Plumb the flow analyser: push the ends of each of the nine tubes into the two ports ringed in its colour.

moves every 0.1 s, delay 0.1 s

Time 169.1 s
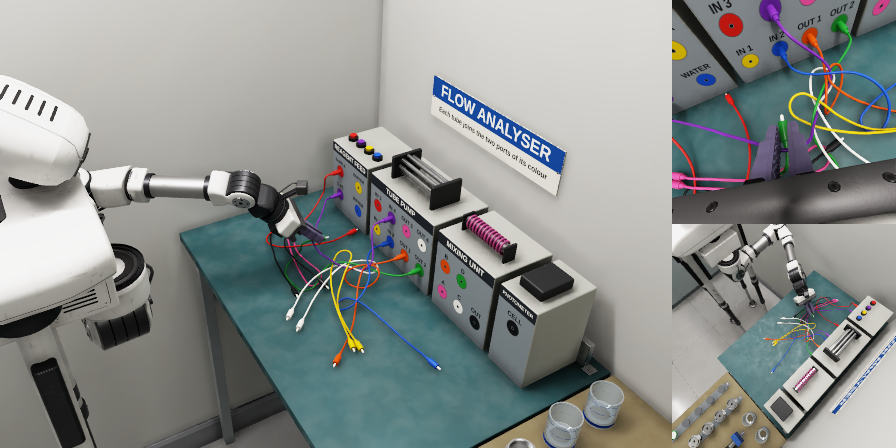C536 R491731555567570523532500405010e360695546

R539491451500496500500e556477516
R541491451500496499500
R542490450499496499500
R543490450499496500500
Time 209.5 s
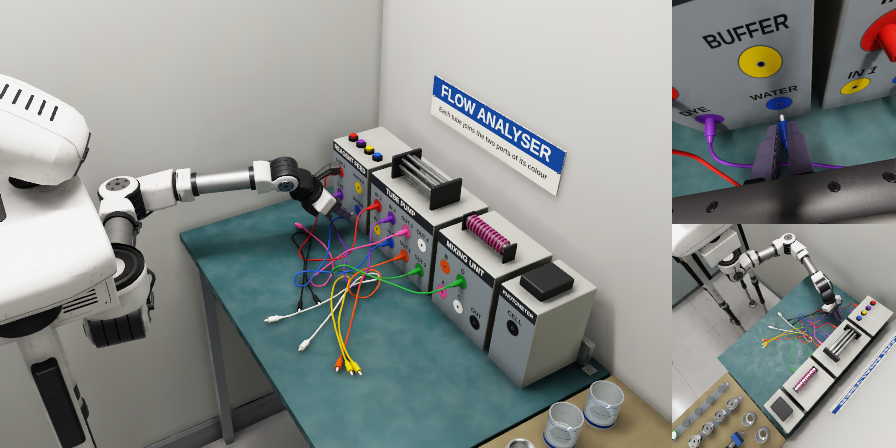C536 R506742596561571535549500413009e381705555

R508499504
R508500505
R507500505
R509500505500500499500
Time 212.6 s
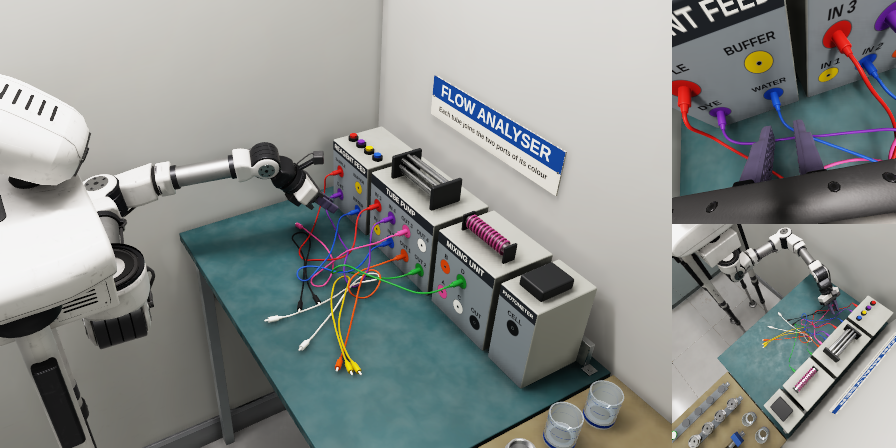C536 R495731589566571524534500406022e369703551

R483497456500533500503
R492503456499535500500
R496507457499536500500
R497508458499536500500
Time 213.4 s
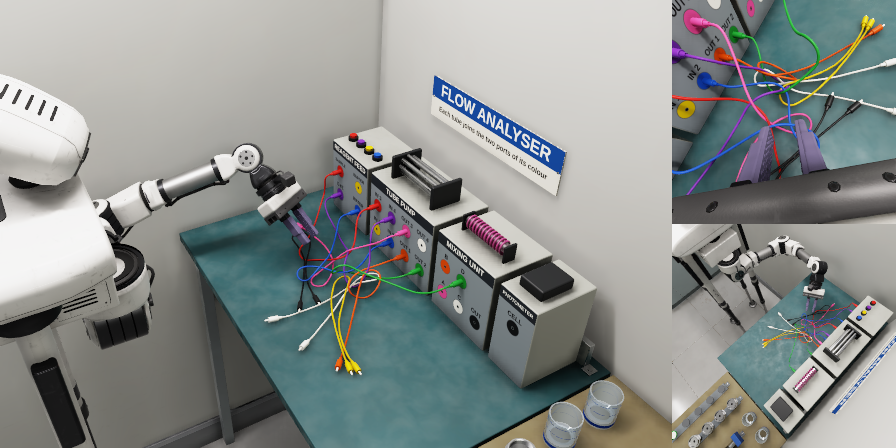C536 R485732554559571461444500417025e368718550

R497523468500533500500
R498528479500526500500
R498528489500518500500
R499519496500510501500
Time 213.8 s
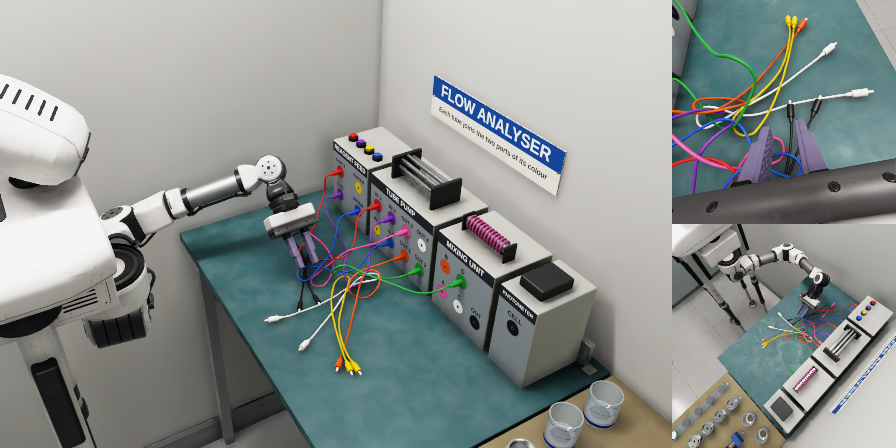C536 R484741541536571439414500450025e379724552

hold
R500500500500500500500
hold
R501501499
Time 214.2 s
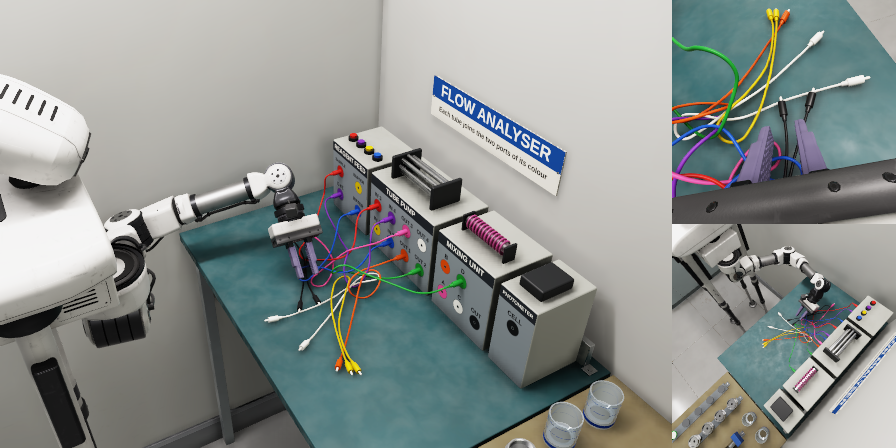C536 R483746540530571436409500458025e381726553

R506505488
R511510477
R511514476
R509516482
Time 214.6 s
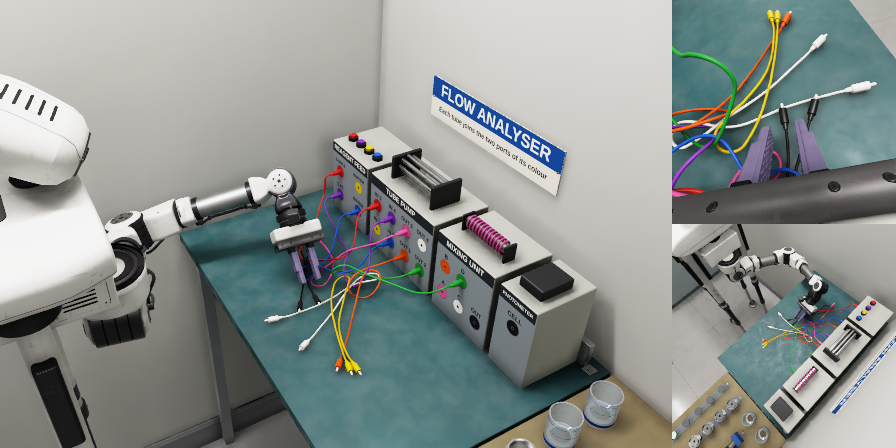C536 R486748535530571436410500457025e382727552

R505514490
R502511496500500500474
hold
R500502500
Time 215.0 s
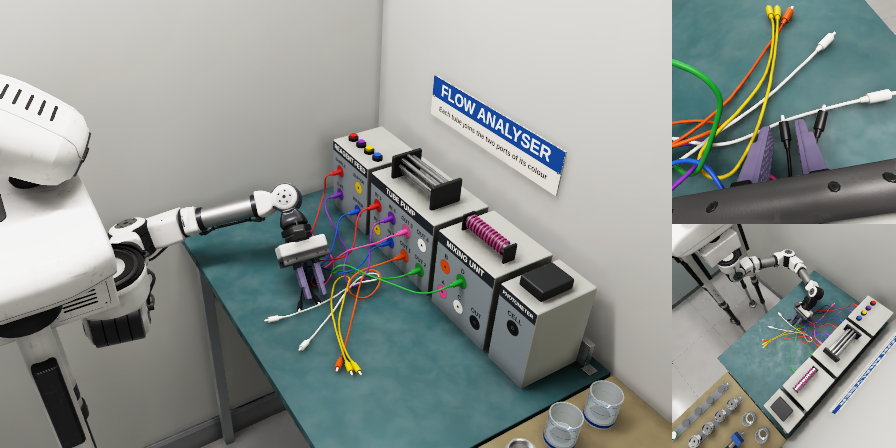C536 R488754530530571436410500457025e383731552

hold
hold
hold
hold
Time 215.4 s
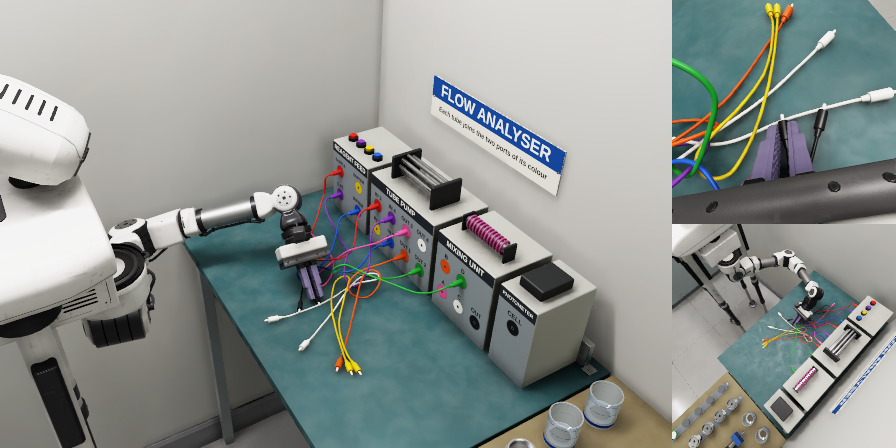C536 R488754530530571436410500457009e383731552

hold
R501484500500495500500
R503467499500489500500
R512455491501482500500
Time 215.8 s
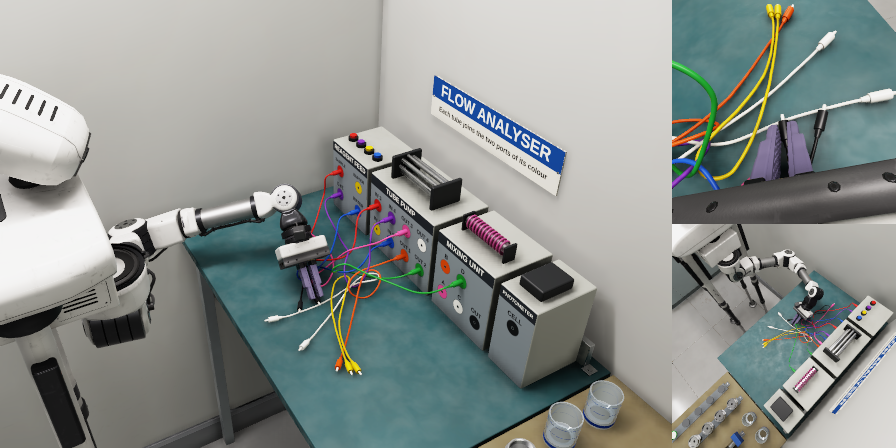C536 R488752530532571437411500455009e382730552

R523454481500477500500
R535465469500474500500
R543478461500474499500
R547488457500475499500
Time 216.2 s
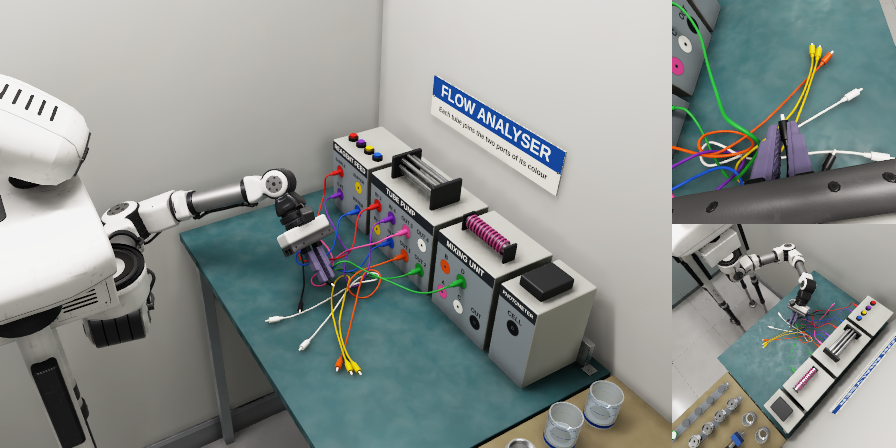C536 R497735523549571450428500430009e382719554

R548491457500476499500
R548491457500476499500
R548491457500476499500e557456500
R548491458500476499500e567459493
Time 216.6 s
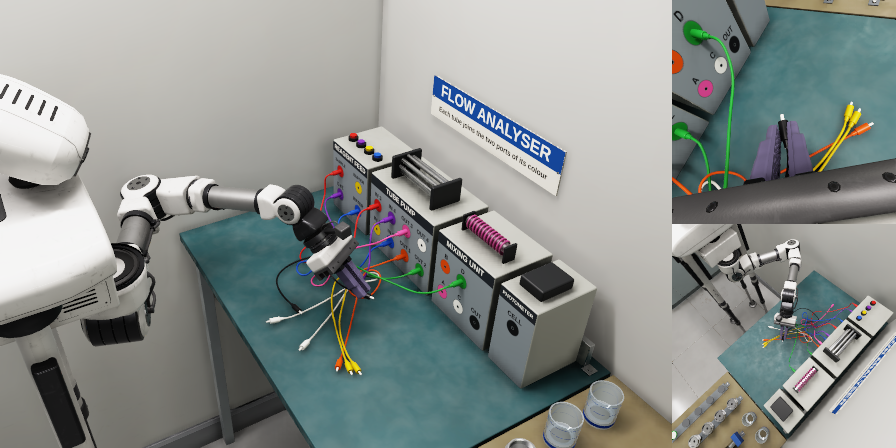C536 R516730506563571469456500410009e396703557

R548492458500476499500e574465486
R548491458500476499500e580470477
R548491458501475500500
R548491459501475500500
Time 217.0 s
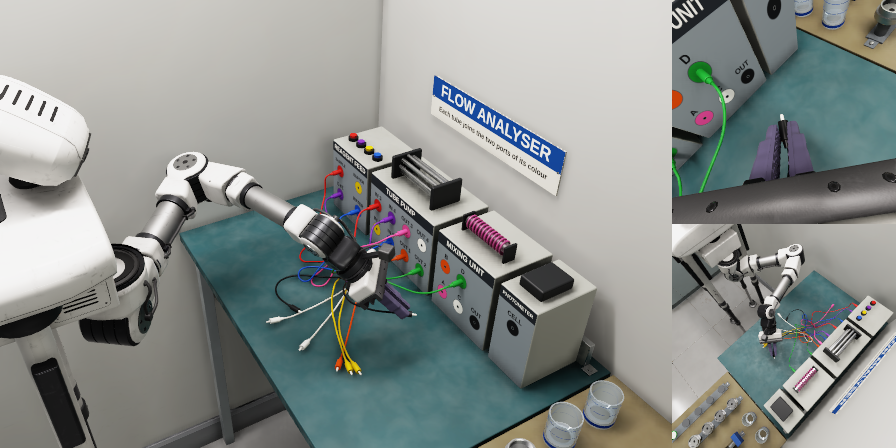C536 R536727488570571491488499401010e426688552

R547491460501476499500
R547493464501475499500
R547496470501474499500
R545502488501476500500
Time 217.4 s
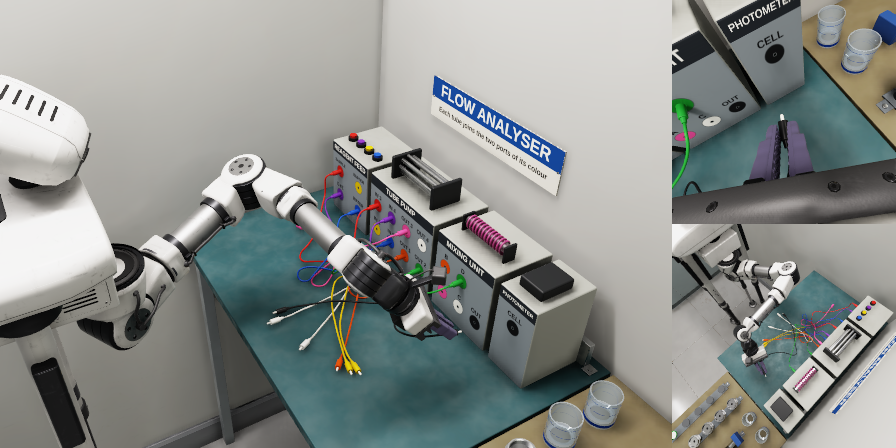C536 R555723471569571515522500402010e458680533

R541506506501479500500
R532506516500487500500
R522504514
R511502509
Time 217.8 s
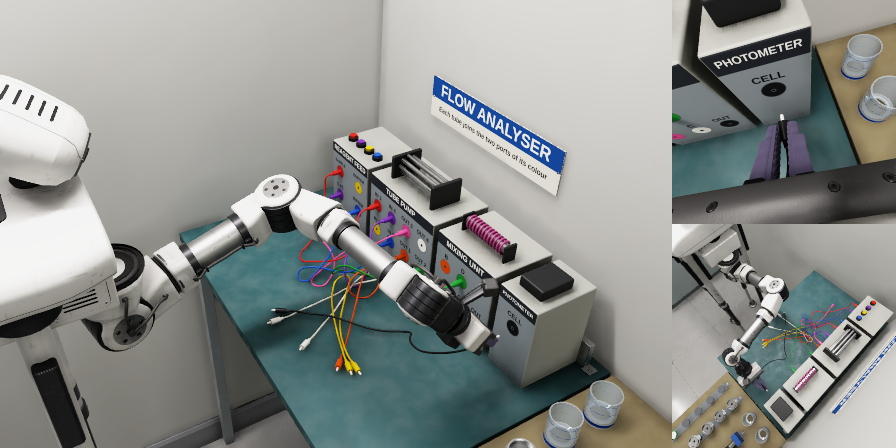C536 R572725470562571534548500412010e473681516

R504501504
hold
hold
R501500503500499501500
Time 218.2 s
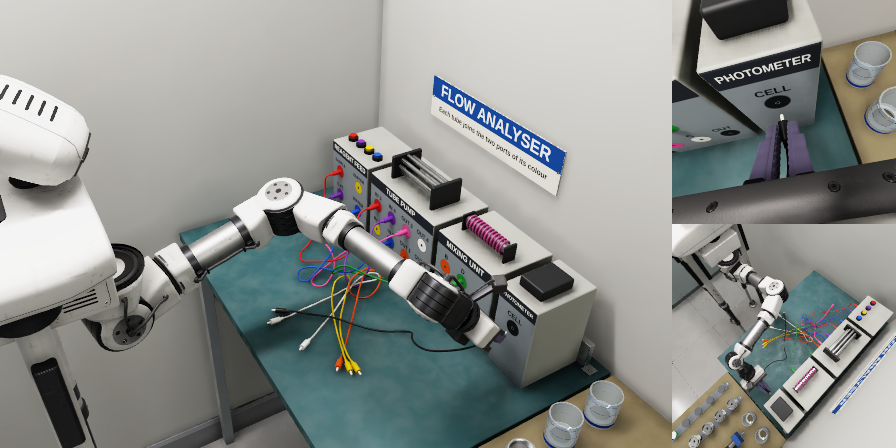C536 R575725472562571534549500413010e474682516

R503499504
R506499505
R508500505
R508500504
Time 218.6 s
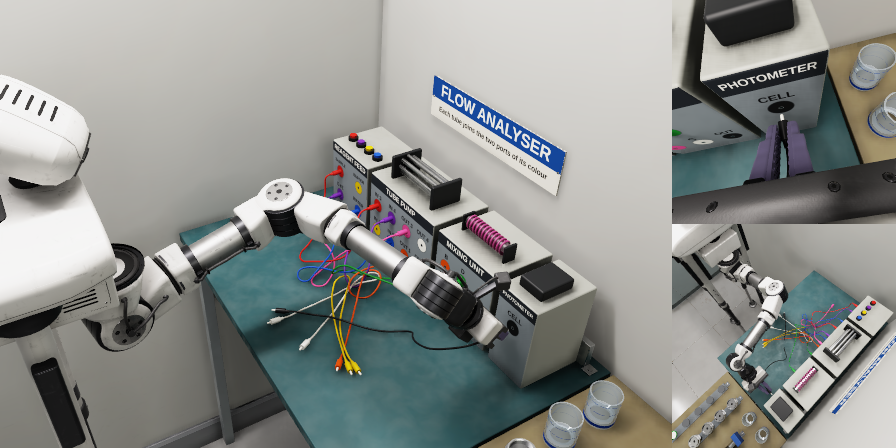C536 R576725474561571535549500413010e474682515

R508500504
R509500505500500499500
R511500507501500498500
R515501509502500496500
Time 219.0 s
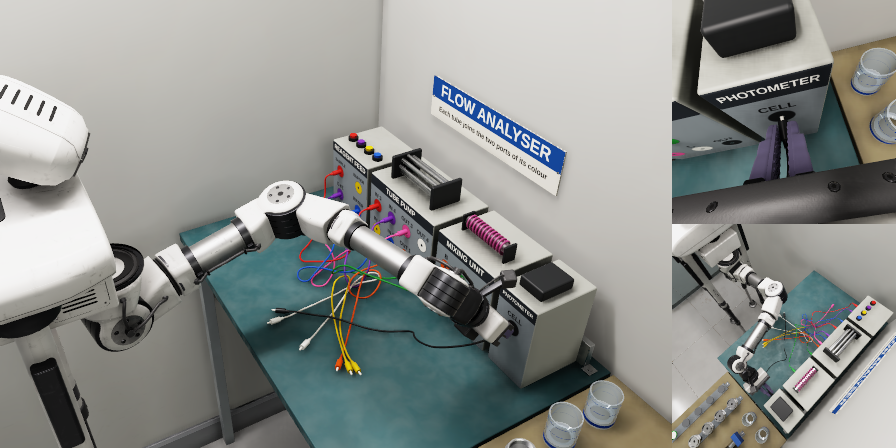C536 R579725475560572535549500413010e475683514

R517501511503500495500
R517501511502500495500
R514501509
R509501506501500497500
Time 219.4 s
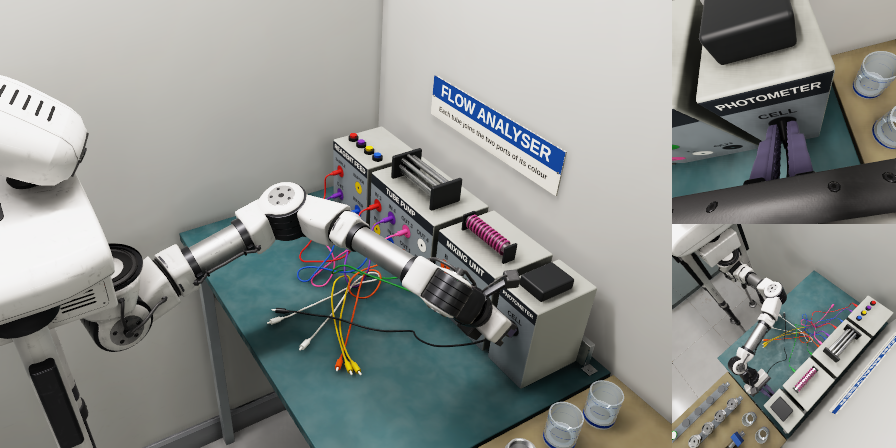C536 R580725476561571536550501413009e476683513

R506500504500500498500
R502500502499500499500
R499500501
R499500500
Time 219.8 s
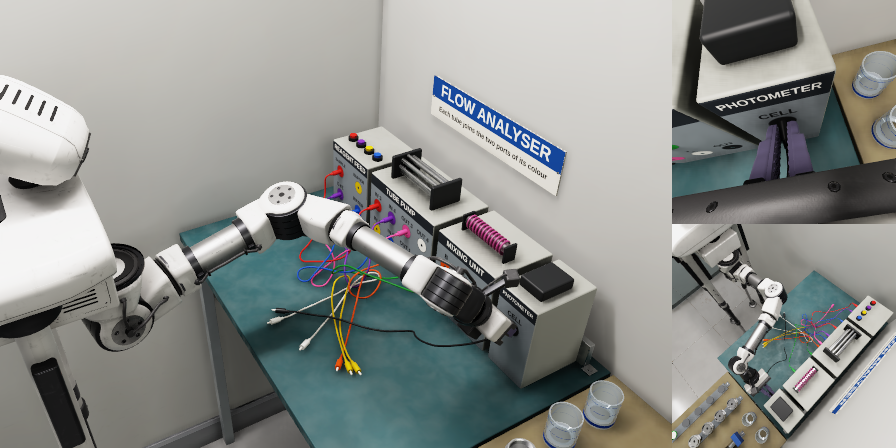C536 R580725476561571535549500413010e475683514

R499500500500499500500
hold
hold
R499500500500500501513
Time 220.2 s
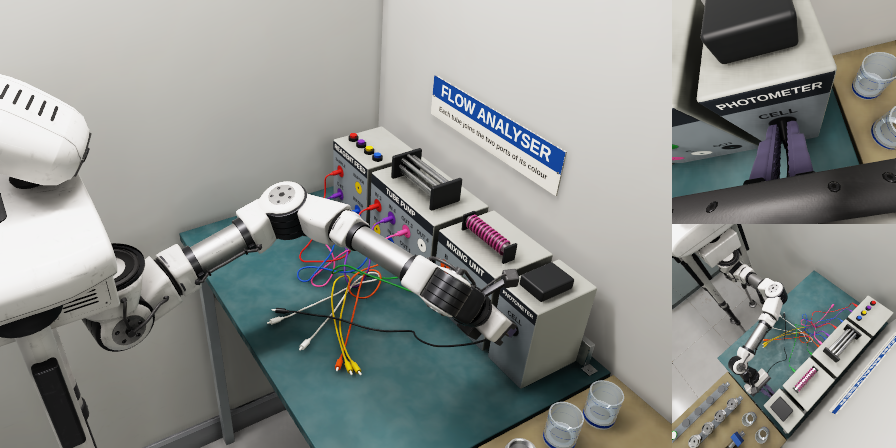C536 R580725476561571535550500413010e475683514

hold
hold
hold
hold
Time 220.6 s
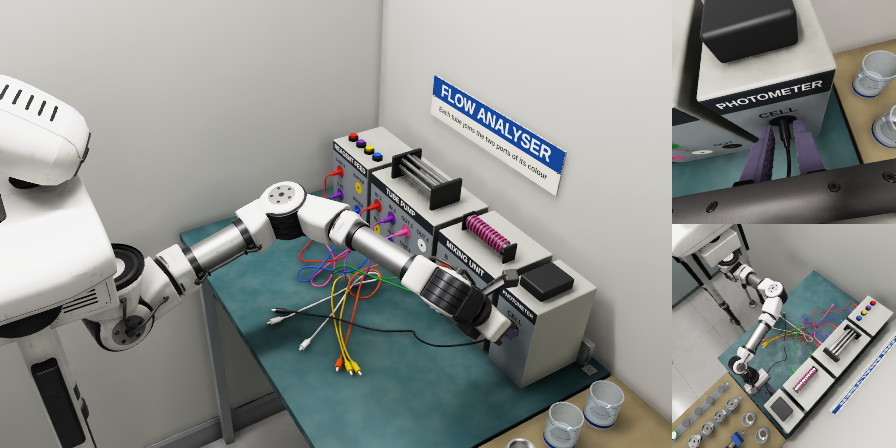C536 R580725476561571535550500413023e475683514

hold
R494495497
R486489492500503500500
R472481485500514500500
R461479481499525500500
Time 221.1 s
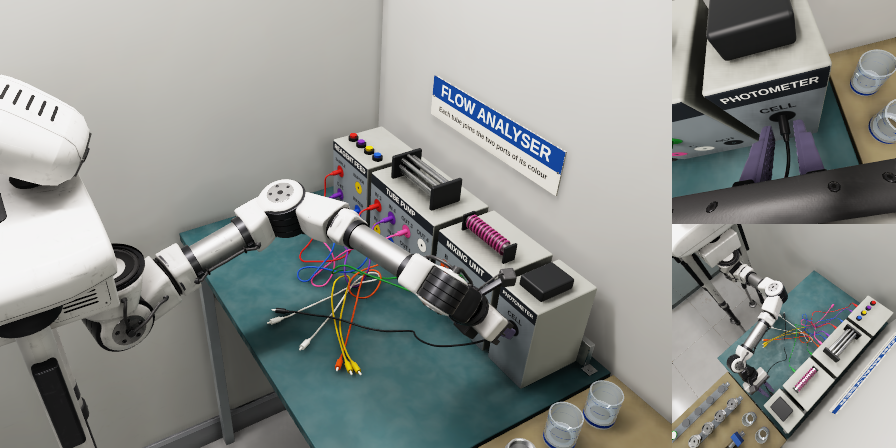C536 R577723474561571534548500412023e474682515

R458485487499531500500
R462493497500534500500
R467501506500535501500
R469504512499535501500
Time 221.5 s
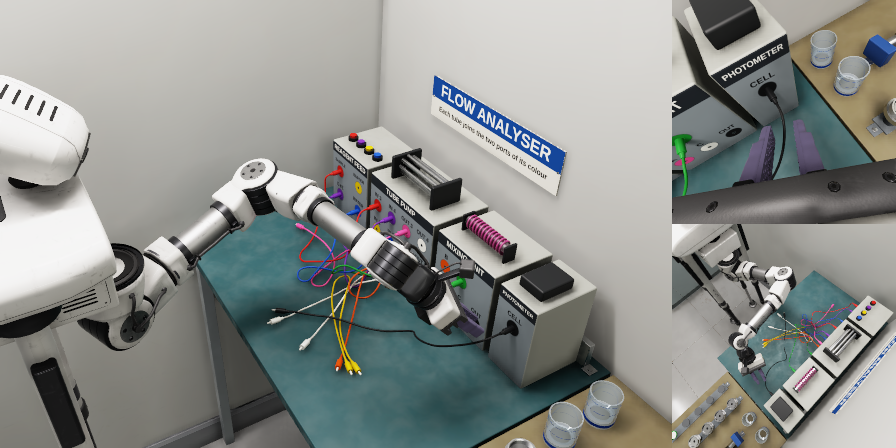C536 R561716469570571507510500401023e459680532

R469506515499535501500
R470507516499535500500
R471507517499535500500
R470507517499535500500
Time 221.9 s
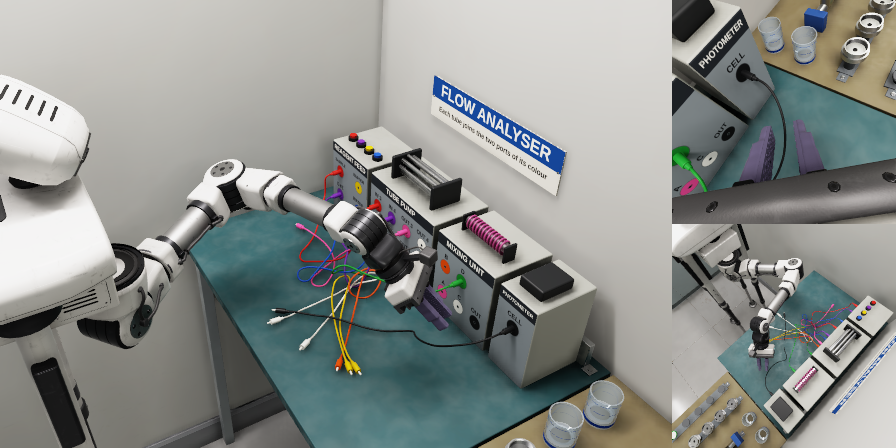C536 R548718475565571474462500407023e441691547

R470507518499535500500
R470507518499535500500
R469507518500536501500
R469507518500536501500
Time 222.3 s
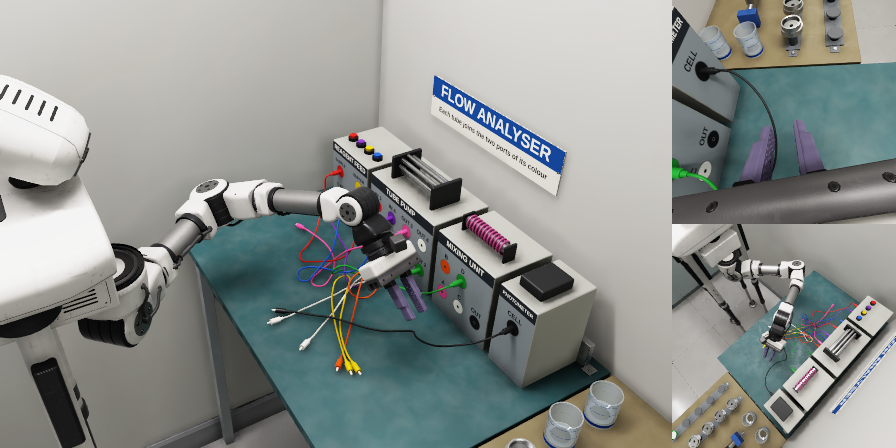C536 R536721482545571446423500436023e432707552

R469507518499535500500
R469508518499535500503
R469507519500535501500
R469507519500535501500
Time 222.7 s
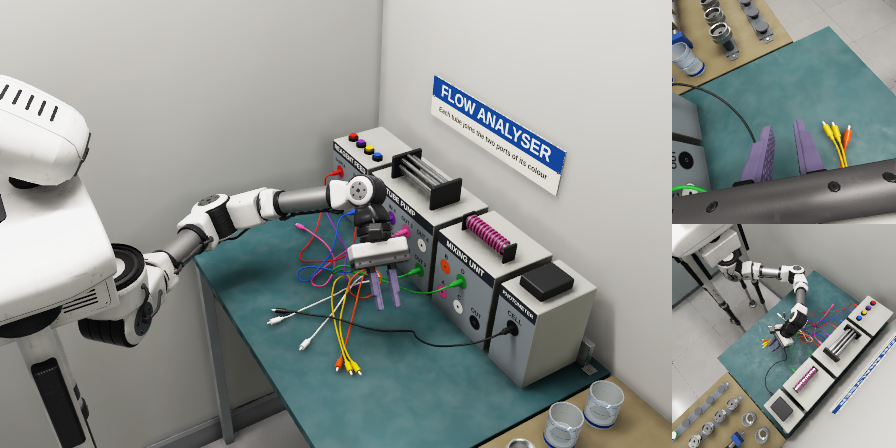C536 R523724490515571431402501480023e433715551

R469507520500535501500e513497495
R469507520500535501500e508482498
R468507520500535501500e505467500
R468506521500535501500
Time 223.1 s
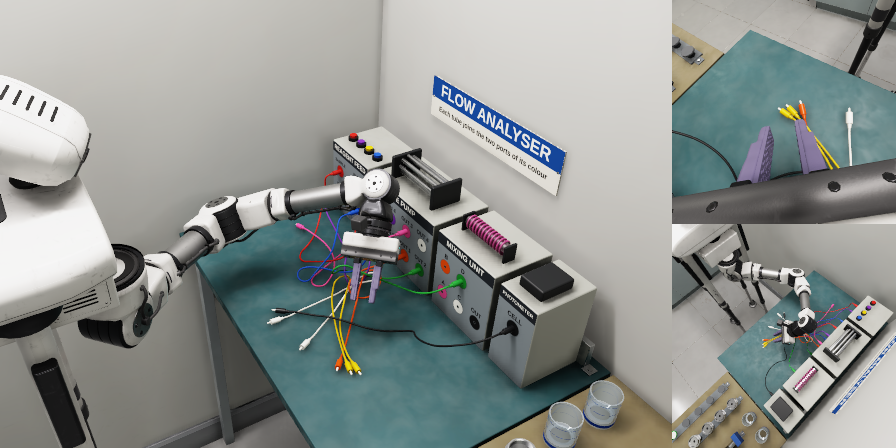C536 R511727498480571432404500529026e437713550

R469506521500535501500
R471508521500535500500e502444495
R470506521500535500500e499426491
R469505522500534500500e499433486
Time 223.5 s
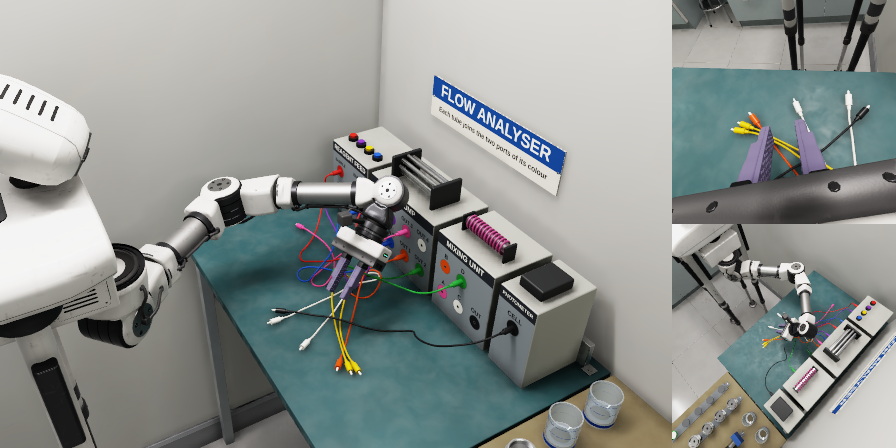C536 R498730506450571450430500571026e438697549

R471508521500534501500e501450485
R474511520500534500500e501465487
R476516518500535500500e500480492
R480522516500534500500e500495498
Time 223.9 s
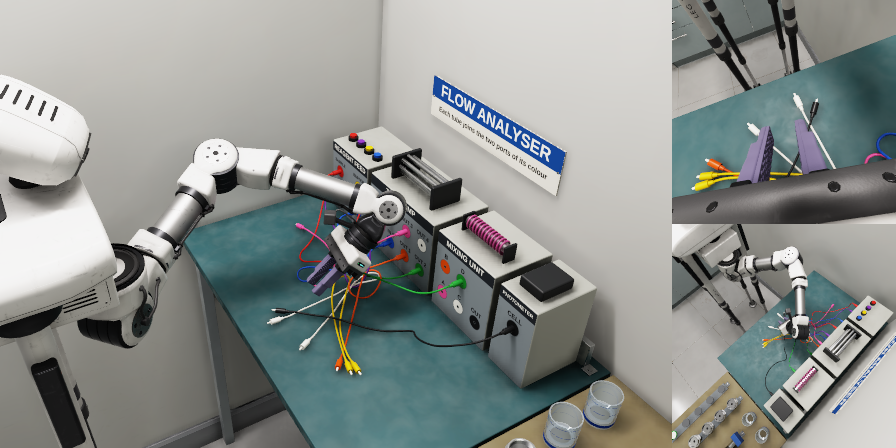C536 R486733514432571480471500596026e438675544

R487526511500528500500e503505501
R494526506499521500500e505511502
R498517502500512500500e504508501
R500507500500504500500e502503500
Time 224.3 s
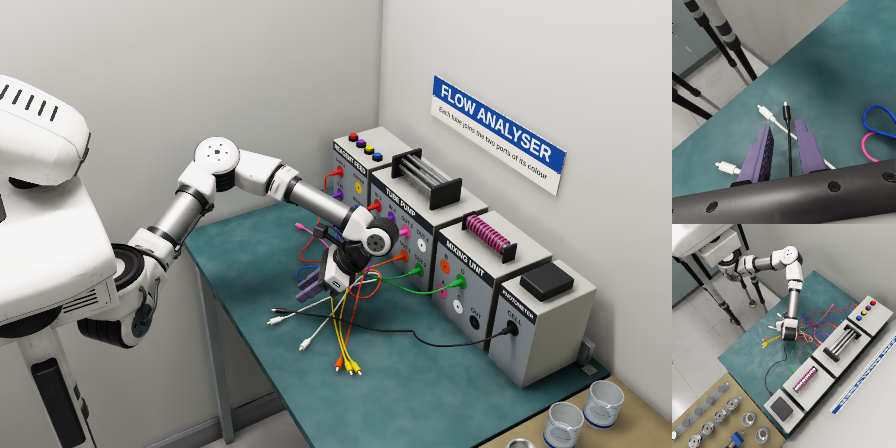C536 R479743519430571508512500599026e439676543

hold
hold
R487507502500499500495
R475515505
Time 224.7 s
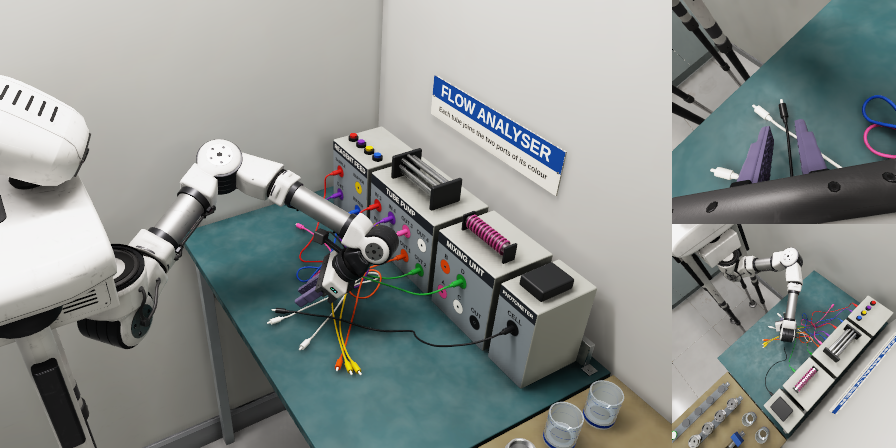C536 R479745519430571511515500599026e439677543

R473520505500499500500
R480519504
R489516502
R495512501500500500479
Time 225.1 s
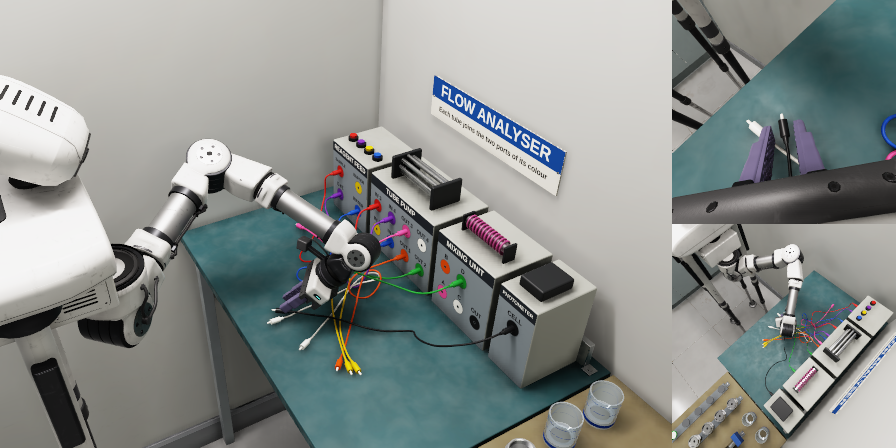C536 R470752521430571510514500599021e432679547

hold
R500503500
hold
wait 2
R500487499500493499500
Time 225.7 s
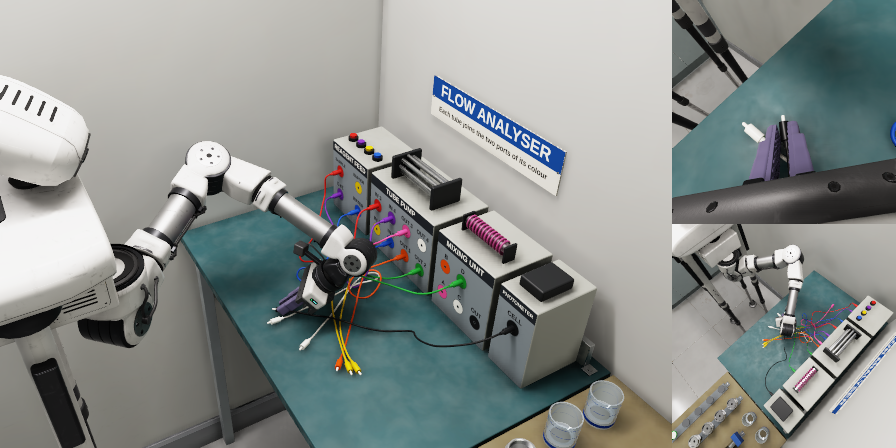C536 R469754521430570510514500599010e432680548

R501471498500485499500e488482498
R506461495500476498500e486478497
R512463491500470497500e486481497
R518472489501467495500e488485498
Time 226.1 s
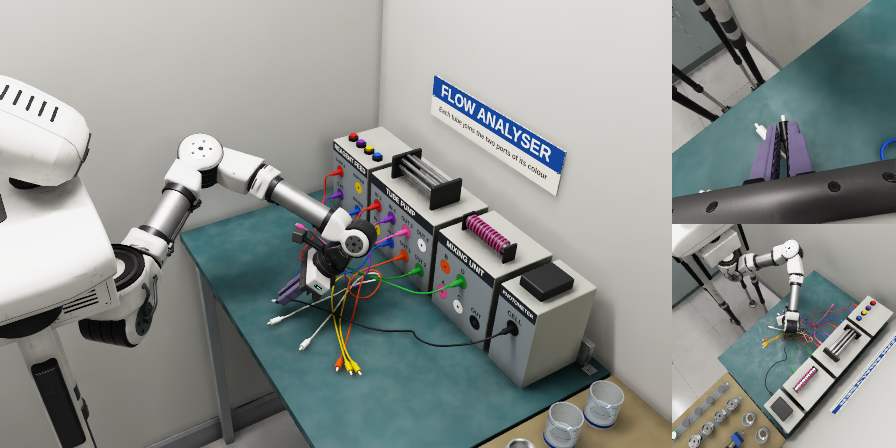C536 R470745520430572497495500600010e428674547

R521482487502466495500e488491500
R523489485503466494500e487503505
R524494485503467494500e486508507
R526496485504467494500e485512509
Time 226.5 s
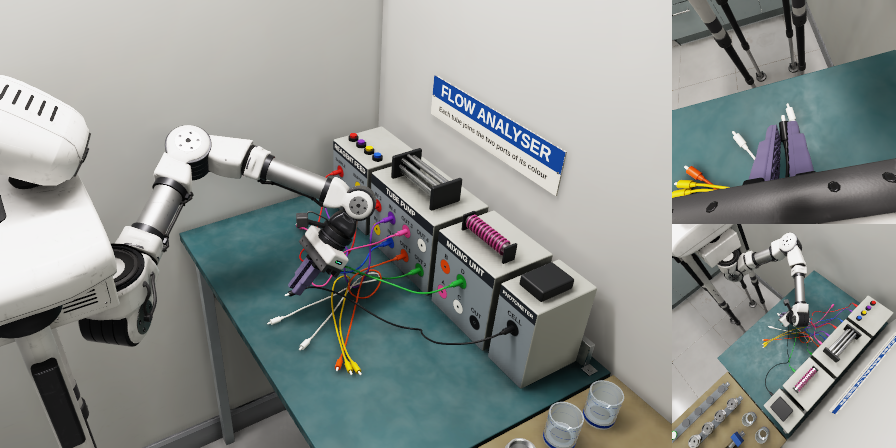C536 R478736515445577468449499586010e423671547

R526498485505466495500e485514509
R526499484505466496500e486514508
R527499485505466496500e487514507
R528498485505466497500e490506504
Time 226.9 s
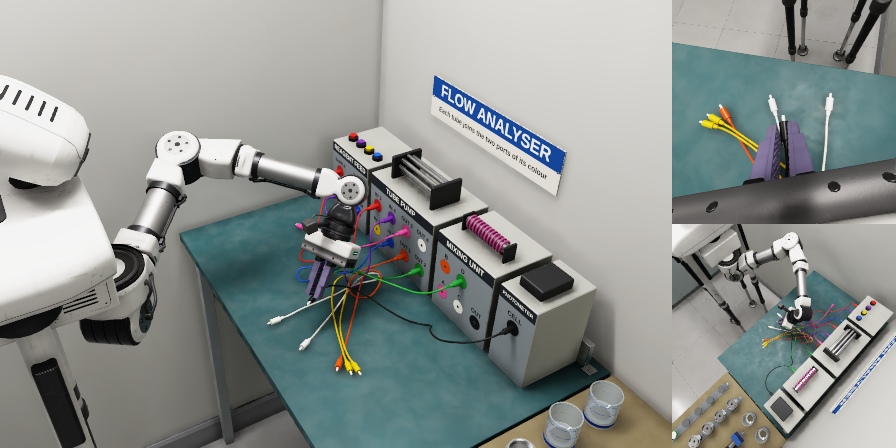C536 R489734509470583452415499553010e417676551

R528498485504466498500e492502502
R527498485503466499500e494500501
R527499486502466500500e494497500
R528499487501465500500e497498500
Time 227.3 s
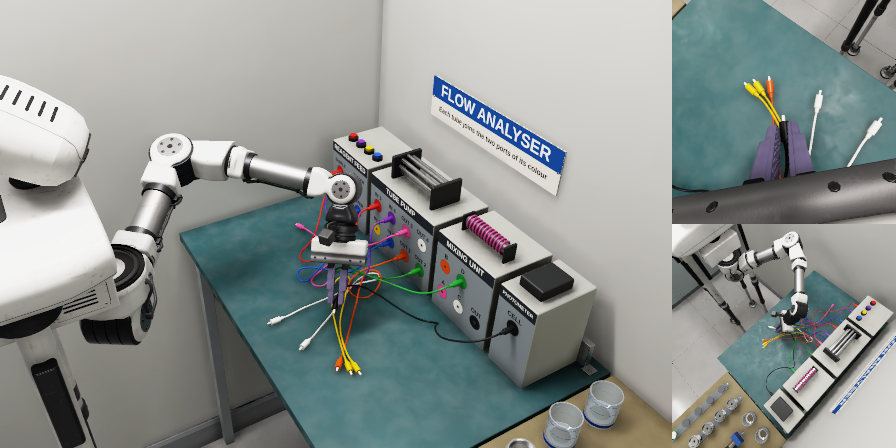C536 R500734502496586449400500507010e414678552

R528499486500465500500e498496499
R528499487499465499500e499498499
R528500488499466499500e500499500
R527500488498466498500e503504501
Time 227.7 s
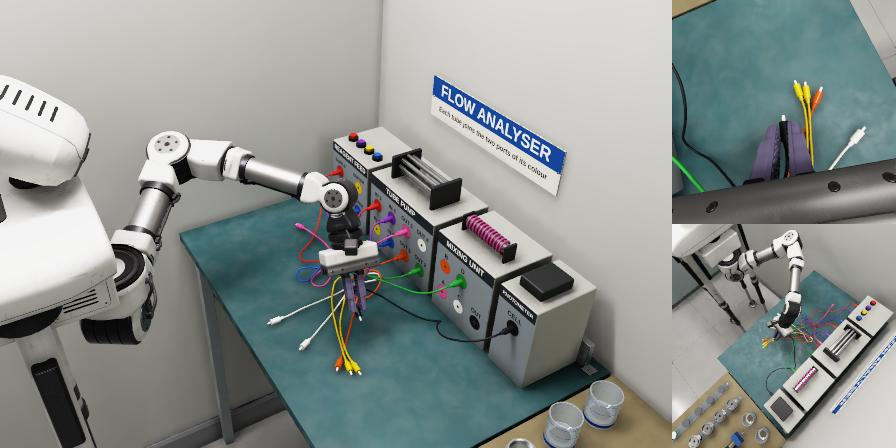C536 R512733497521586454409500458010e413676551

R527500487497466497500e505499499
R526500488496466495500e507495497
R526499489496466494500e511495496
R526500489497466494500e518499496
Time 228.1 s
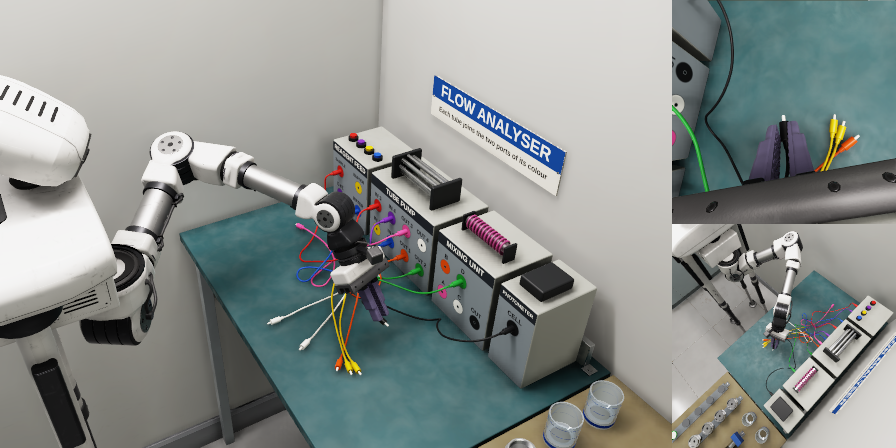C536 R523733492544583466439500421010e416676551

R526501489498465494500e526507497
R526500490499465493500e535515496
R527500491499465492500e542510490
R528500493500465492500
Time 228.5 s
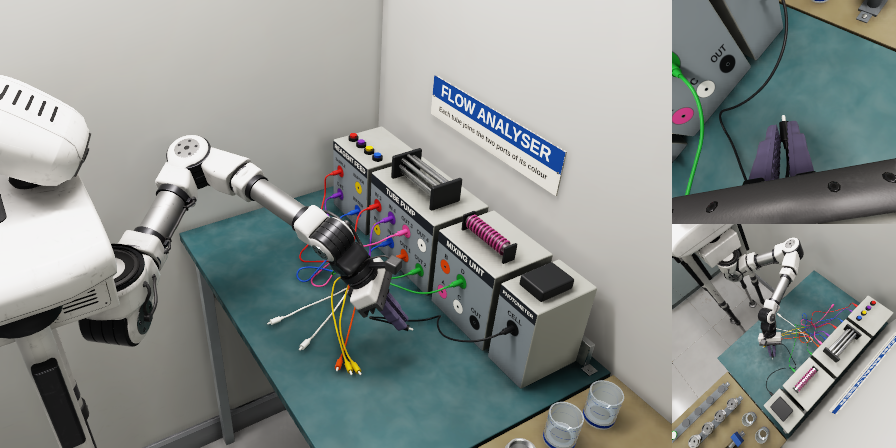C536 R534733487562578489482500402010e426678549

R530500496501466493500
R534501505501467495500
R537503513501469497500
R538503519501478498500
